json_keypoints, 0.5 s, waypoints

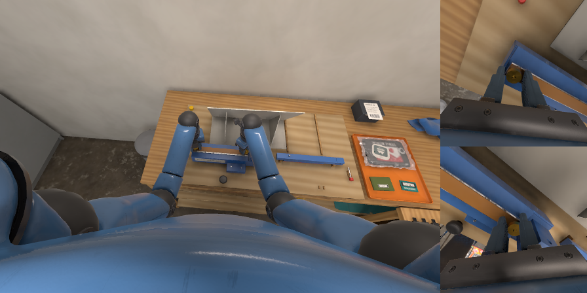R 506 -77 906, 0 0 -100, 73 -68 0, 23. L 497 161 905, 0 0 -100, 34 -94 0, 32. Base. Camera 94 6 1711, 46 4 -89, 9 -100 0
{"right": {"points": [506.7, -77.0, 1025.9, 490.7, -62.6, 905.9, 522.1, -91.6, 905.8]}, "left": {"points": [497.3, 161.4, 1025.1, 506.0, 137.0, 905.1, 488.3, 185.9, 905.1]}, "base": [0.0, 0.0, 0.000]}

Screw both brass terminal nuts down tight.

{"right": {"points": [506.8, -76.8, 1025.5, 485.4, -57.3, 905.6, 527.7, -96.7, 905.5]}, "left": {"points": [499.0, 160.4, 1025.5, 524.1, 154.7, 905.5, 473.6, 165.9, 905.5]}, "base": [-0.1, 0.1, 0.000]}
